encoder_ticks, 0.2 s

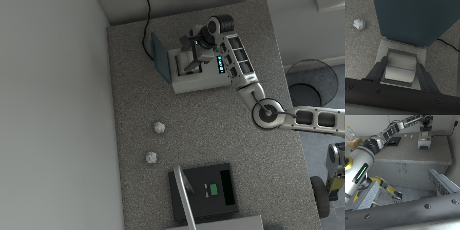R joints 92 40 -47 88 -40 91 -40, 376 -85 1307, -29 83 -48, 94 34 2, 110. L joints 80 78 -68 67 -129 91 73, 401 706 1049, 0 55 -84, 100 -1 0, 63. Torso joints 429. Camera -197 686 2277, 32 7 -95, -13 -98 -12
3096,2499,1512,3052,1593,3084,1595,110,2955,2940,1274,2805,582,3089,2883,63,429

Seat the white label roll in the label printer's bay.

3096,2500,1513,3053,1594,3084,1595,110,2923,2948,1266,2812,595,3057,2904,53,429
